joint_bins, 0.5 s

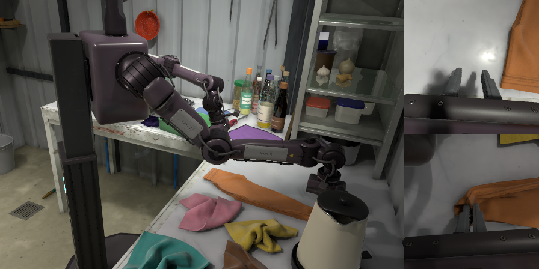R joints 40 20 21 50 19 -93 95, 569 -533 29, 0 0 -100, -60 80 -1, 4. L joints 71 13 -88 91 -65 -26 108, 471 -94 68, 23 -29 -93, -77 -64 1, 34. Torso joints 720. Camera -192 -1083 676, 44 80 -42, 89 -46 5

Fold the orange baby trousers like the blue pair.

105 125 118 183 142 101 130 0 128 128 128 128 128 128 128 79 128
